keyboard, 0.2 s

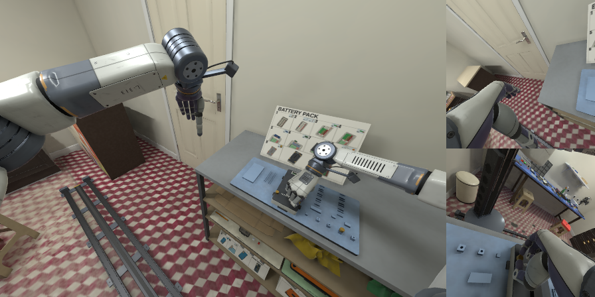R 295 519 353, 0 100 0, -84 0 -54, 2, tips 18 34 107, 19 60 108, 6 43 74, -10 40 66, -21 39 59. L -83 219 446, 0 100 0, 23 0 -97, 96, tips 15 12 123, 21 -106 124, 4 -106 125, -13 -107 122, -28 -104 102. Base. Camera 560, 0 58 81, 100 0 0

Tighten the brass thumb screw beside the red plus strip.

R> x2 thumb 1 4 -2 index 1 -3 -2 middle 0 0 -3 ring 0 0 -3 little 0 0 -3
